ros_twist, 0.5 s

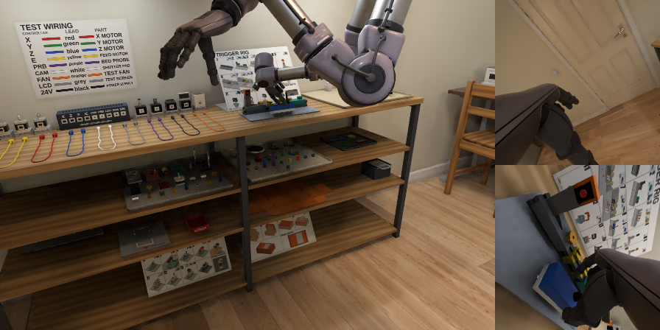R 367 -461 911, -57 -19 -80, 43 -90 -10, 35, tips 15 12 124, 24 81 125, 5 43 74, -11 40 66, -27 38 60. L 472 334 1141, 12 23 -97, -62 -74 -25, 96, tips 15 12 123, 26 -105 124, 5 -106 125, -16 -106 122, -40 -102 103. Base. Camera 217 993 1236, 20 -90 -39, -98 -20 -5

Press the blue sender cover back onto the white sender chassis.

right_twist: {linear: {x: -0.003, y: 0.001, z: -0.030}, angular: {x: 0.00, y: 0.00, z: 0.00}}
right_gripper: {position: 0.036}
right_thumb: {thumb_x: 0.000, thumb_y: 0.000, thumb_z: 0.000}
right_index: {index_x: 0.000, index_y: 0.000, index_z: 0.000}
right_middle: {middle_x: 0.000, middle_y: 0.000, middle_z: 0.000}
right_ring: {ring_x: 0.000, ring_y: 0.000, ring_z: 0.000}
right_little: {little_x: 0.000, little_y: 0.000, little_z: 0.000}
left_twist: {linear: {x: 0.000, y: 0.000, z: 0.000}, angular: {x: 0.00, y: 0.00, z: 0.00}}
left_gripper: {position: 0.096}
left_thumb: {thumb_x: 0.000, thumb_y: 0.000, thumb_z: 0.000}
left_index: {index_x: 0.000, index_y: 0.000, index_z: 0.000}
left_middle: {middle_x: 0.000, middle_y: 0.000, middle_z: 0.000}
left_ring: {ring_x: 0.000, ring_y: 0.000, ring_z: 0.000}
left_little: {little_x: 0.000, little_y: 0.000, little_z: 0.000}
cmd_vel: {linear: {x: 0.000, y: 0.000}, angular: {z: 0.000}}
